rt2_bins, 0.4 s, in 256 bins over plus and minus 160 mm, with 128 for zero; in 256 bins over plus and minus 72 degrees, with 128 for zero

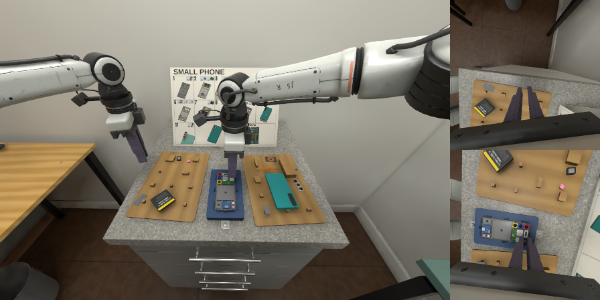R 502 -22 35, 0 0 -100, 100 -1 0, 9. L 541 266 67, 0 0 -100, 97 25 1, 14. Base. Head 0 40. Camera 155 0 418, 77 0 -64, 0 -100 0

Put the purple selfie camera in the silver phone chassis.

0 128 128 128 128 128 128 226 128 128 128 128 128 128 226 128 128 128 128 128
